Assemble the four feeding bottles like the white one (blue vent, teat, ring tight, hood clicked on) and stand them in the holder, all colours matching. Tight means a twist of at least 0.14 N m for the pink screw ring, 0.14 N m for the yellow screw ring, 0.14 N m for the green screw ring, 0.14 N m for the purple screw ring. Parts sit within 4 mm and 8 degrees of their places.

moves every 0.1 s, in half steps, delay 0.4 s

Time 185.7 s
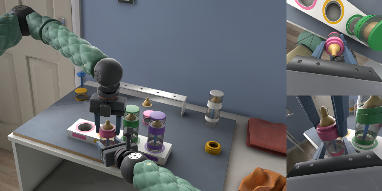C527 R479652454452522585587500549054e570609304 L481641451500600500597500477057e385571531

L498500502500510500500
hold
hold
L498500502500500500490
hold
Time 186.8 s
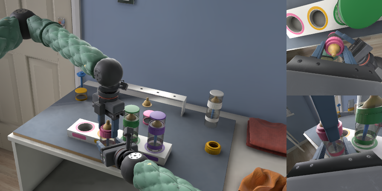C527 R479652454452522585587501549054e570609304 L481641451500600500572500430056e385574532

L498500500500608498500e502522504
L496500500500618498500
L496500500500618500500
L496500500500598500500e504522502
L498500500500570500500
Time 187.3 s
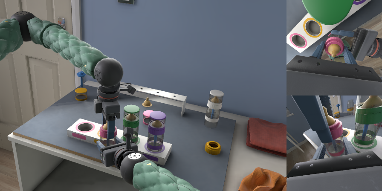C527 R480652454453522586588500548054e570609304 L481642451500600500528500404056e385577533

L498500498500542500500
hold
hold
L496500500498506500515
hold
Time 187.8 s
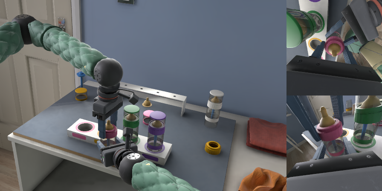C527 R480653454455522586589500546054e570609304 L481642452500600500457500410058e386580533

hold
hold
hold
hold
L498476500
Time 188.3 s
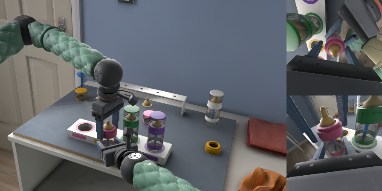C527 R479652454452522585587500549054e570609304 L481642451500600500450500414072e385581533

L498450500500498498500
L502418504500494498500
L507402515500488500503e495452492
L523408540500468500500
L538428565500446500500
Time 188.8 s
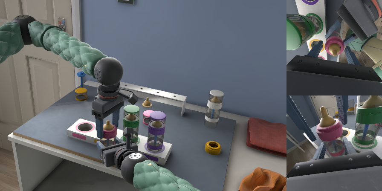C527 R480652454452522585587501549054e570609304 L481639451500600499449499414072e385580533

L550464584500430500500
L558486594500420500500e504490496
L559498598502416500500e508494497
L559500598502418500500e514496495
L556518594500422500500e518510497
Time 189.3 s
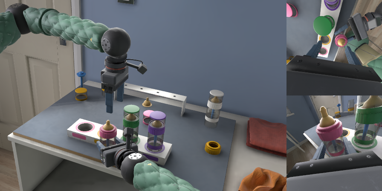C527 R480652453452522585587500549054e570609304 L487619461500600499475500403075e383569532

L554536590500424498500e524520498
L548558582502430498500e528532500
L545568577502434500500e534536498
L545574575502436500500e534540498
L543572571502440498500e536540497
